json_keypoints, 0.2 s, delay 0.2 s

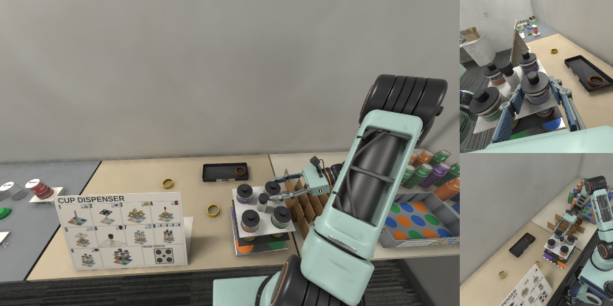R 386 -64 199, 6 90 -43, 100 -6 1, 58. Base. Camera 2 130 774, 72 -4 -69, -6 -100 0
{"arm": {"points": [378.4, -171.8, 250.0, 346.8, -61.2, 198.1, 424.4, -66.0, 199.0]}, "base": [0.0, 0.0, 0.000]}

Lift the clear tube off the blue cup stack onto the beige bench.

{"arm": {"points": [377.4, -170.8, 279.1, 348.5, -60.5, 227.3, 420.6, -64.9, 228.0]}}
